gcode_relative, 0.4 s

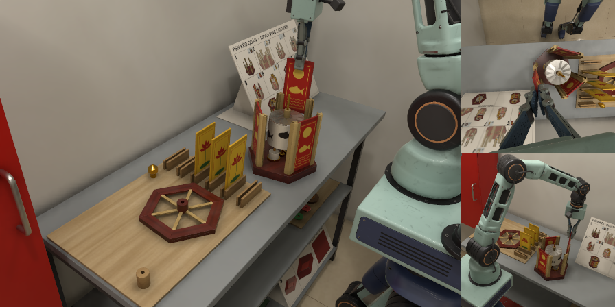R 446 -223 1106, -1 0 -100, -25 97 0, 4. Base. Camera -48 745 1501, 50 -67 -55, -79 -61 4

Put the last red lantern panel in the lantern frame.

G91 G1 X-0.2 Y-0.6 Z-66.9 A0.0 B0.0 C0.0 S0.0
